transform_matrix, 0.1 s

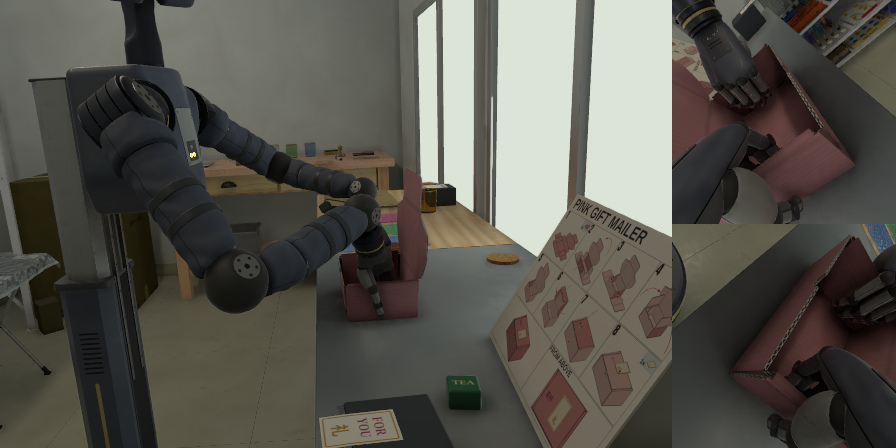R 486 -91 21, 22 -31 -93, 3 95 -31, 14, tips 16 34 124, 20 63 123, 4 64 124, -12 64 120, -28 66 109. L 488 115 27, 6 -3 -100, -3 100 -3, 25, tips 16 -28 124, 21 -70 125, 4 -68 125, -12 -65 122, -27 -66 109. Base. Camera 380 -1100 442, 3 97 -22, 100 -4 -6
right matrix: -0.975 0.029 0.219 0.486 -0.040 0.951 -0.306 -0.091 -0.217 -0.307 -0.927 0.021; gripper: 0.014; thumb: 0.016 0.034 0.124; index: 0.020 0.063 0.123; middle: 0.004 0.064 0.124; ring: -0.012 0.064 0.120; little: -0.028 0.066 0.109
left matrix: -0.998 -0.032 0.058 0.488 -0.034 0.999 -0.031 0.115 -0.057 -0.033 -0.998 0.027; gripper: 0.025; thumb: 0.016 -0.028 0.124; index: 0.021 -0.070 0.125; middle: 0.004 -0.068 0.125; ring: -0.012 -0.065 0.122; little: -0.027 -0.066 0.109
base: 0.000 0.000 0.000

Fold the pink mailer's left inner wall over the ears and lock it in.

right matrix: -0.976 0.029 0.217 0.486 -0.041 0.950 -0.310 -0.092 -0.215 -0.312 -0.925 0.019; gripper: 0.031; thumb: 0.016 0.023 0.124; index: 0.021 0.076 0.125; middle: 0.004 0.067 0.125; ring: -0.012 0.068 0.121; little: -0.028 0.071 0.109
left matrix: -0.998 -0.032 0.052 0.489 -0.034 0.999 -0.035 0.116 -0.050 -0.037 -0.998 0.026; thumb: 0.015 -0.029 0.124; index: 0.021 -0.069 0.125; ring: -0.012 -0.068 0.122; little: -0.027 -0.071 0.109
